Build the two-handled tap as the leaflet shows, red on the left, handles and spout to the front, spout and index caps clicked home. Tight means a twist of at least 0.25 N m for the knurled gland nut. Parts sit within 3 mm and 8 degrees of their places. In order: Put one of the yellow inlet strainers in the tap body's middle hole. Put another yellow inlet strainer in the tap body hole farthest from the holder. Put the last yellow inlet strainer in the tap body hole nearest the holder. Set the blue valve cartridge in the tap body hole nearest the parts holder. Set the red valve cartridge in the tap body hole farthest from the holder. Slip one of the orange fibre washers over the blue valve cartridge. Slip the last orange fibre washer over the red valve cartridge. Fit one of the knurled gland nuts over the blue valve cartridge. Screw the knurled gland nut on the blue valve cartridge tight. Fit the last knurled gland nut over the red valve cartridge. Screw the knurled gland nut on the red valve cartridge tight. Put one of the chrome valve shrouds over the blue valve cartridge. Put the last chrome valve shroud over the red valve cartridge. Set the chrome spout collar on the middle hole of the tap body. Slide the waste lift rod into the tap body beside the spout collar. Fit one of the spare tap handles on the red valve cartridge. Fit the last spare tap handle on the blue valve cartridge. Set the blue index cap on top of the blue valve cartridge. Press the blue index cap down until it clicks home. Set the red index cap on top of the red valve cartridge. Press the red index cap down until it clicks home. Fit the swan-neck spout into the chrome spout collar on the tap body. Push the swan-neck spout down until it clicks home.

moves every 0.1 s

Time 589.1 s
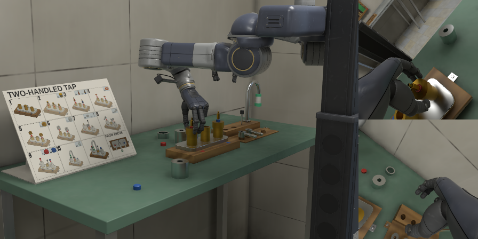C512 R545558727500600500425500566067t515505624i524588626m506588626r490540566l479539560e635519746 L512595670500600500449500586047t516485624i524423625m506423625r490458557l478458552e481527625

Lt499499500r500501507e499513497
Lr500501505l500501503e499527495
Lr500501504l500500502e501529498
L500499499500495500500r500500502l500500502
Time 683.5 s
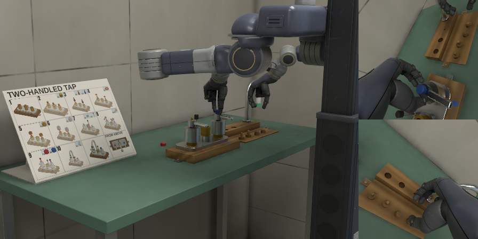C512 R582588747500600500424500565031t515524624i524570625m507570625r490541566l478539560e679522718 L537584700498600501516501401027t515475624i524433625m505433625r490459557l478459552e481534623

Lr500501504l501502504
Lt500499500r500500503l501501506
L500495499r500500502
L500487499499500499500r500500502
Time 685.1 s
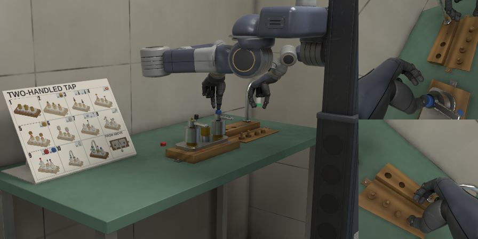C512 R583588747500600500424500565031t515524624i524570625m507570625r490541566l478539560e679523718 L536581706501600499516499401028t514475624i524432625m506432625r490460566l479461559e482533626

hold
L499503498
L498495498t501499501
L494488499502499501500t501500501
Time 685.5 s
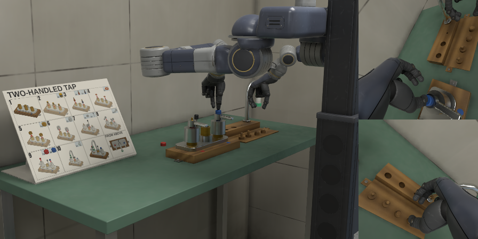C512 R582588747500600500424500565031t515524624i524570625m507570625r490541566l478539560e679523718 L536580706500600499516499401028t515475625i524432625m506432625r490460566l479461559e482533626

L488486498501497500500t500503500i500497500m500497500
L476501499501495500500e495500488
L465519501501493500500e493508482
L460528502500493500500
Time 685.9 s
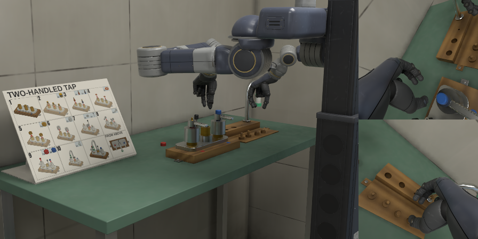C512 R583588747500600500424500565031t515524624i524570625m507570625r490541566l478539560e679522717 L526581707500600500523500403033t515477625i524429625m506429625r490460566l479461559e480533621

L460529502500492500500
L461529502501492500500
L462529501501492500500e498514486
L461529501500492501500
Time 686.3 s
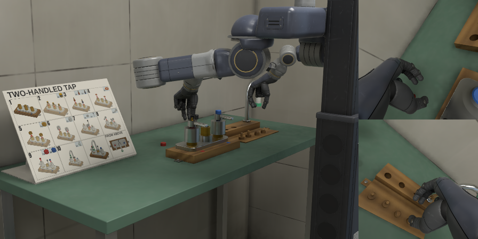C512 R582588747500600500424500565031t515524624i524570625m507570625r490541566l478539560e679522717 L508595708501600500535500406034t515478625i524429625m506429625r490460566l479461559e478540614

L461528502500492501500
L462528502500493500500
L463527501501493500500
L470522501501494500500e501508496
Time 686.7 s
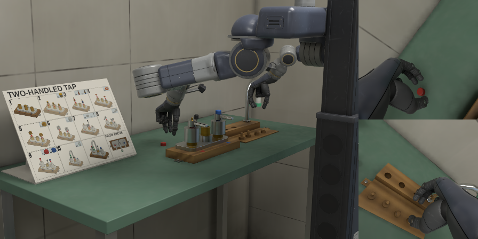C512 R582588747500600500424500565031t515524624i524570625m507570625r490541566l478539560e679522717 L491607709500600500545500411034t515478625i524429625m506429625r490460566l479461559e479547610

L479515500500496501500
L489507500500498501500
hold
hold
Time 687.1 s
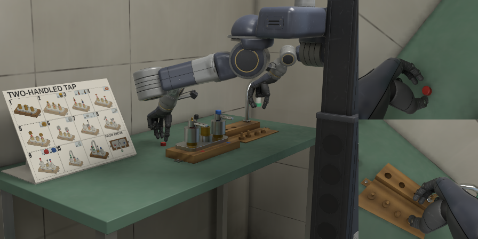C512 R582588747500600500424500565031t515524624i524570625m507570625r490541566l478539560e679522717 L485612710500600500549500413034t515478625i524429625m506429625r490460566l479461559e479548610

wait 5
L501499499
hold
hold
hold
L501506499500499500500
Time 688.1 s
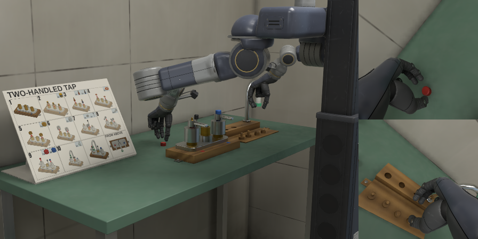C512 R582588747500600500424500565031t515524624i524570625m507570625r490541566l478539560e679522717 L485612710500600500549500413034t515478625i524429625m506429625r490460566l479461559e479548610

L501511498t500495500i500505500m500505500
L501513498t500494500
L500511499501500500500t500494500i500505500m500505500
L500506499t500495500i500506500m500506500
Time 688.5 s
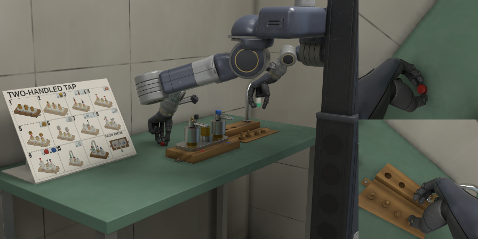C512 R582588747500600500424500565031t515524624i524570625m507570625r490541566l478539560e679522717 L485617710500600500549500413024t515472625i524433625m506434625r490460566l479461559e480551611

Lt500495500i500505500m500505500
Li500506500m500506500
L500500499t500499500i499506500m500503500
Li499506500m500501500
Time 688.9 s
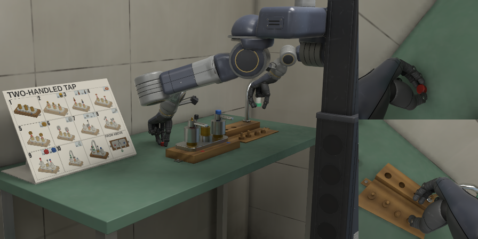C512 R582588747500600500424500565031t515524624i524570625m507570625r490541566l478539560e679522717 L485617710500600500549500413017t515470625i524439626m506438626r490460566l479461559e480551610

Lt500493498i499502499m500503498
Lt501484495i499505497m500507496r500500498l500499498
Lt502476492i498508496m499510495r500500497l500500497
L500498499t502479493m499509496l501500497
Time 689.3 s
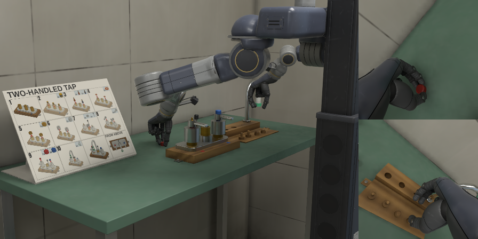C512 R582588747500600500424500565031t515524624i524570625m507570625r490541566l478539560e679522717 L485617710500600500549500413013t515468624i524440625m506439625r490460564l479461558e480551610

L501487498r500500497l501500497
L503475494m500509496r500500497e495486496
L510468484500501500500i499509497m500510496l500500498e492481488
L517465474500502500500r500500497l500500498
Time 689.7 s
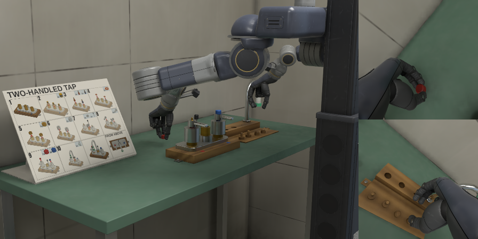C512 R582588747500600500424500565031t515524624i524570625m507570625r490541566l478539560e679522717 L487608707500600500549500413013t516467624i523440625m506439625r490460561l479461555e478546608

R500499498 L520465469500502500500t501479493i499510497l500500498
L521467467500502499500r500499497l500499498
L522468466500502499500l500499498e495482476
L522468466499502500500
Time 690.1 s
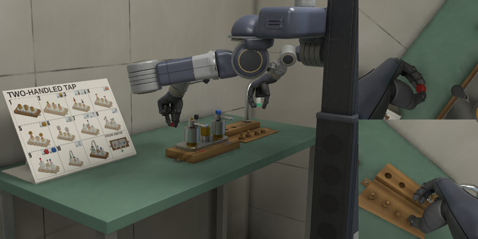C512 R582588747500600500424500565031t515524624i524570625m507570625r490541566l478539560e679523717 L495595695500600501546501411012t515467624i524441625m506439625r490460558l479460553e476540596

L523468466499502500500r499499499l500499499
L523469465499503500500
L524472464e499485478
L523477465500502499500m500511495r500499499l500499499e501487478
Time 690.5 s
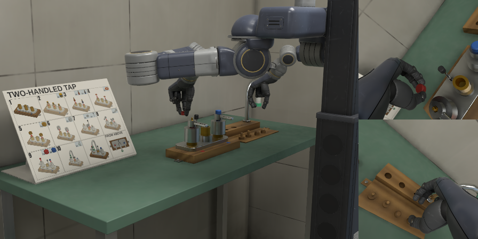C512 R582588747500600500424500565031t515524624i524570625m507570625r490541566l478539560e679522718 L507580678499600500543501410012t515467624i525441625m506439625r490459557l478459551e475533587

L517493474500502499500e502496484
L510508485e501505490
L505509494
hold
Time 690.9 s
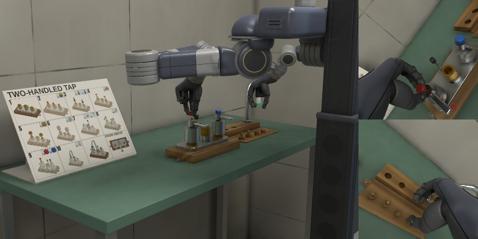C512 R582588747500600500424500565031t515524624i524570625m507570625r490541566l478539560e679522718 L512580670500600500542500409012t515467624i525441625m506439625r490458556l478458551e476533582

L501501499
hold
hold
hold
L500500499500500501500
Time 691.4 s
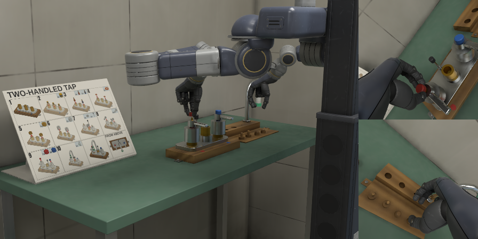C512 R582588747500600500424500565031t515524624i524570625m507570625r490541566l478539560e679523718 L512581670500600500542500409012t515467624i525441625m506439625r490458556l478458551e476533582

L501502499501500503500
L502504499t503480492i497510496r500499500
L501504499501500501500
L500504499
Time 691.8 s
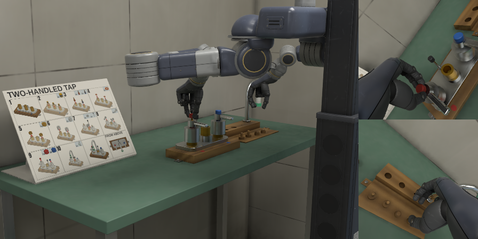C512 R582588747500600500424500565031t515524624i524570625m507570625r490541566l478539560e679522718 L512582670497600501542502409012t515467624i524441625m506439625r490457556l478458550e476534583

L500504499
L500503499
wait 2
L501500499
hold
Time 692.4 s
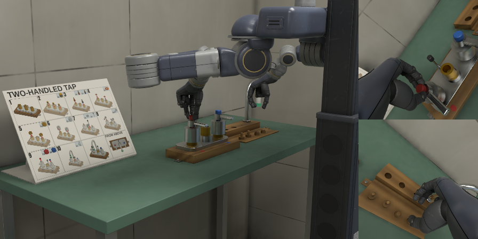C512 R582588747500600500424500565031t515524624i524570625m507570625r490541566l478539560e679522718 L512583670497600501542502409012t516467624i524440625m506439625r490457556l478458550e476535583

hold
Lt501490497i499505498m500505498
Lt500501500i500501500m500501500
Lt500501500i500499500m500499500
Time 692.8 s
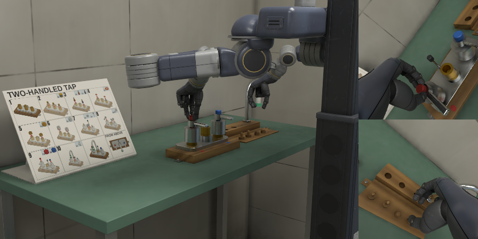C512 R582588747500600500424500565031t515524624i524570625m507570625r490541566l478539560e679522718 L512583670497600502542503409015t515469624i524440625m506438625r490457556l478458550e476535583

Lt500502500i500497500m500497500
Lt500503500i500496500m500496500
Lt500505500i500493500m500494500r500501502l500501501
Lr500502504l501502505
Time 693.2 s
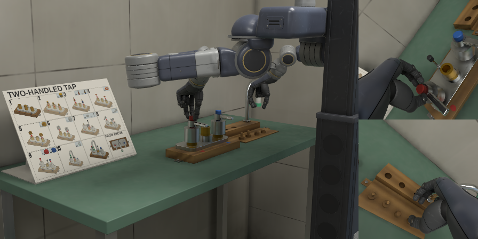C512 R582588747500600500424500565031t515524624i524570625m507570625r490541566l478539560e679522718 L512583670497600501542502409024t515473624i524434625m506433625r490458557l478459551e476535583

Lr500501503l500502504
Lr500501506l501502504
Ll500501504
L500495499r500501505
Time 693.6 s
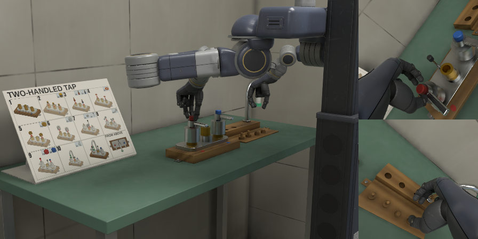C512 R582588747500600500424500565031t515524624i524570625m507570625r490541566l478539560e679522718 L512583670497600501542502409028t515475624i524432625m506431625r490459563l478461557e476535583

L499487500499500498500r500500502l500499503
L498486504498501497500r500500502l501500502
L494491512
L493498514e498496509
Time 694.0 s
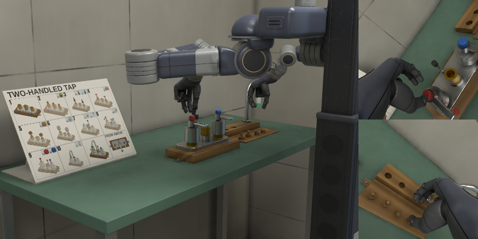C512 R582588747500600500424500565031t515524624i524570625m507570625r490541566l478539560e679522718 L510579674500600500541500409028t515475624i524432625m506431625r490460566l479461559e475532584

L496504510
L498507504
L500508500
L500508498
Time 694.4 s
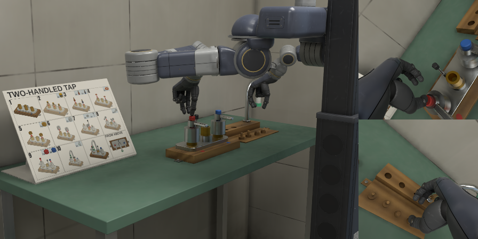C512 R582588747500600500424500565031t515524624i524570625m507570625r490541566l478539560e679522718 L509581676500600500541500409028t515474624i524432625m506431625r490460566l479461559e475533586

L500511498
L499511499
L499511499
Lt500501502
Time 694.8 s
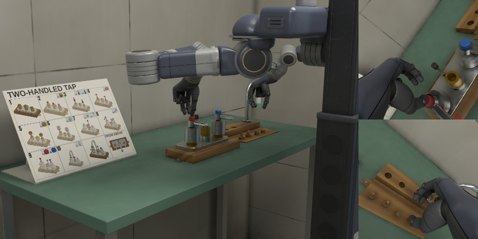C512 R583588747500600500424500565031t515524624i524570625m507570625r490541566l478539560e679523718 L509581676500600500541499409028t514474623i524432625m506431625r490460566l479461559e475533587

hold
Lt501501502
L499507498
L499499498
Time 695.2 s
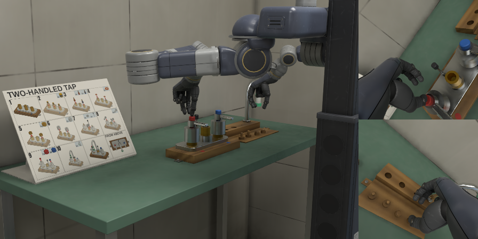C512 R582588747500600500424500565031t515524624i524570625m507570625r490541566l478539560e679523718 L509581676501600499541499409027t515473625i524432625m506431625r490460566l479461559e475533587

L500489501501499501500t501502501
L503478505502498501500e499486510
L510476515501497501500t500503500i500497500m500497500e498482528
L518482531500494501500t500502499e501484552
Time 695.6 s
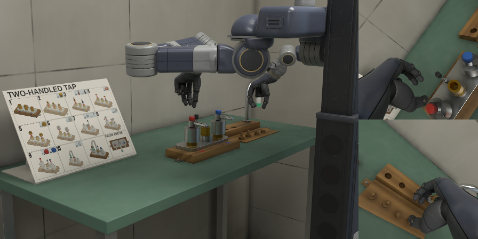C512 R582588747500600500424500565031t515524624i524570625m507570625r490541566l478539560e679522718 L512573682500600500544500410031t515476625i524430625m506430625r490460566l479461559e475528593

L523487543500492501500t500502499e507485566
L523488547500492502500e515486568
L523489546499492502500e520488563
L524489544500491501500e525490558
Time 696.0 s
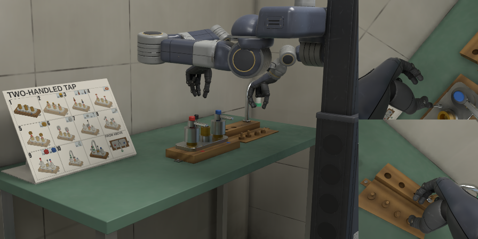C512 R582588747500600500424500565031t515524624i524570625m507570625r490541566l478539560e679522718 L522568703498600498556499417034t515478624i524429625m506428625r490460566l479461559e480522622

L524489543500491501500e530492554
L523490544500492501500e534491549
L523490544500492501500e537491544
L523489544500492501500e541495542
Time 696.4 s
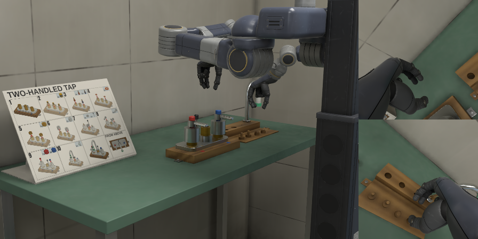C512 R582588747500600500424500565031t515524624i524570625m507570625r490541566l478539560e679523718 L532563723497600496566499425034t515478624i524429625m506428625r490460566l479461559e495518645

L523489544500492501500e545496539
L523490544500492501500e550497536
L520491539500493502500e549496528
L515493530500495501500
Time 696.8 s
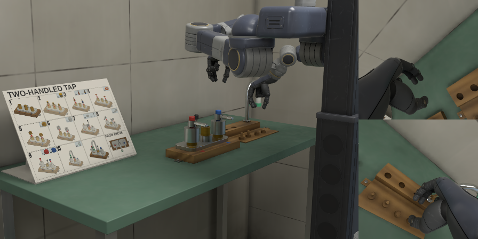C512 R582588747500600500424500565031t515524624i524570625m507570625r490541566l478539560e679522718 L541560740496600495574499432034t515478624i524429625m506428625r490460566l479461559e516516660

L509495518501497500500
L502498506501498500500
hold
hold
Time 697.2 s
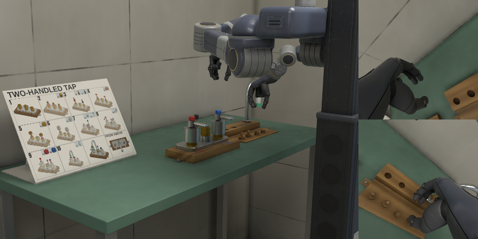C512 R582588747500600500424500565031t515524624i524570625m507570625r490541566l478539560e679522718 L543559745496600495576499435034t515478624i524429625m506428625r490460566l479461559e524516663

hold
hold
hold
B500495500
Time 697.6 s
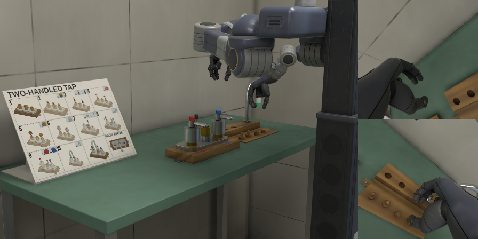C512 R582588747500600500424500565031t515524624i524570625m507570625r490541566l478539560e679522718 L543559745496600495576500435034t515478624i524429625m506428625r490460566l479461559e523516663

B500485500
B500474500
B500465499
B500457499
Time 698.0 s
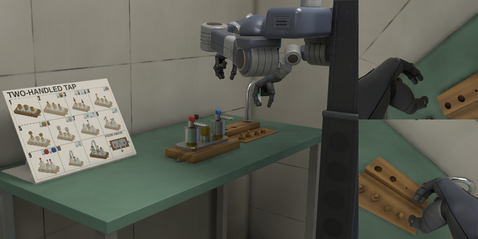C512 R591588756500600500424500565031t515524624i524570625m507570625r490541566l478539560e686522725 L551559755496600495576500435034t515478624i524429625m506428625r490460566l479461559e530516671

B500451499
B500447500
B500445500
L500499498 B500445499
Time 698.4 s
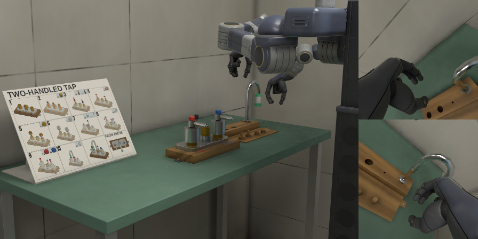C512 R607588775500600500424500566031t515524624i524570625m507570625r490541566l478539560e702522742 L567559773496600495576500435034t515478624i524429625m506428625r490460566l479461559e546516689

B500447499
B500452499
B500458500
B500466500
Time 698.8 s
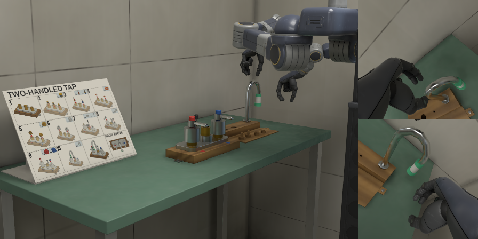C512 R621588790500600500425500566031t515524624i524570625m507570625r490541566l478539560e716522759 L582559789496600495576500435034t515478624i524429625m506428625r490460566l479461559e560516705

B500474500
B500484499
hold
hold
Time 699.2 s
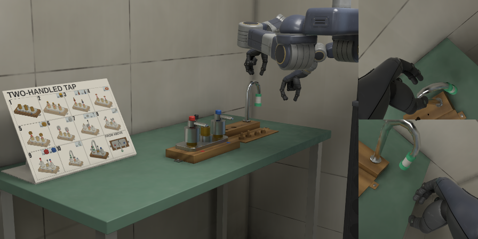C512 R625588795500600500425500566031t515524624i524570625m507570625r490541566l478539560e722522765 L586559793496600495576500434034t515478624i524429625m506428625r490460566l479461559e565516711

hold
hold
hold
hold
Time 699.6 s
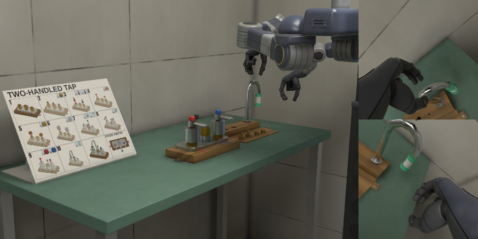C512 R625588794500600500425500566031t515524624i524570625m507570625r490541566l478539560e721522764 L585559793496600495576500435034t515478624i524429625m506428625r490460566l479461559e565516711

hold
hold
hold
hold
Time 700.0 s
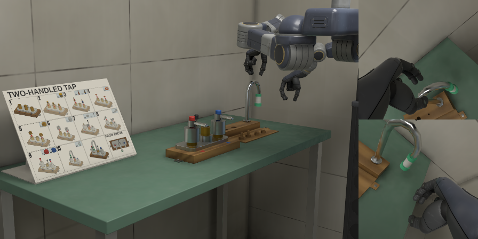C512 R625588794500600500425500566031t515524624i524570625m507570625r490541566l478539560e722522764 L585559793496600495576500435034t515478624i524429625m506428625r490460566l479461559e565516711

L497505498
L494511498
L494514498500499501500
L497515498t500495500i500504500m500505500
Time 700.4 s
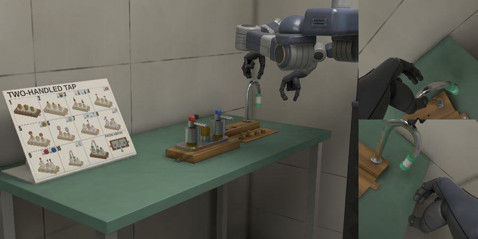C512 R625588794500600500425500566031t515524624i524570625m507570625r490541566l478539560e722522764 L583564793495600495576500435034t515478624i524429625m506428625r490460566l479461559e564518711

L500515498i500505500
L500514498t500495500i500505500m500505500
L501508499t500496500i500505500m500506500
Lt500496500i500505500m500505500
